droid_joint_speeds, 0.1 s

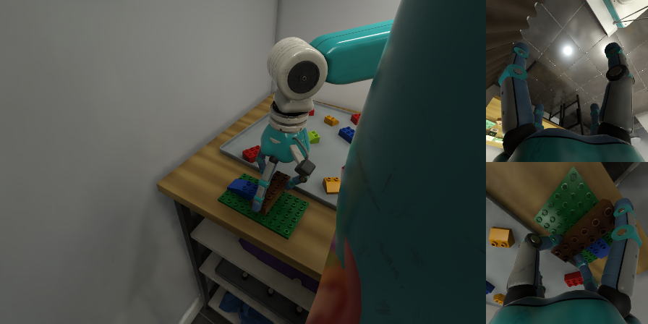R joints -9 63 -26 125 48 -80 43, 235 -389 51, 0 1 -100, 100 -5 0, 25, tips 0 -19 122, 82 0 118, 0 20 122, -83 0 119. L joints -55 49 40 137 -113 93 -87, 99 518 185, 0 0 -100, 0 -100 0, 126, tips 0 73 123, 73 0 123, 0 -73 123, -73 0 123. Torso joints 590. Base. Head -58 40. Camera 120 -72 374, 41 -65 -64, -85 -53 0

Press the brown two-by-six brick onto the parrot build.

[-0.04, 0.00, -0.01, -0.03, -0.03, 0.05, -0.02, 0.92, 0.000, 0.000, 0.000, 0.000, 0.000, 0.000, 0.000, 0.000, 0.000, 0.000, 0.000, 0.000, 0.01, 0.00, 0.00, -0.01, 0.00, 0.00, 0.00, 0.00, 0.000, 0.000, 0.000, 0.000, 0.000, 0.000, 0.000, 0.000, 0.000, 0.000, 0.000, 0.000, 0.000, 0.000, 0.000, 0.00, 0.00, 0.00]
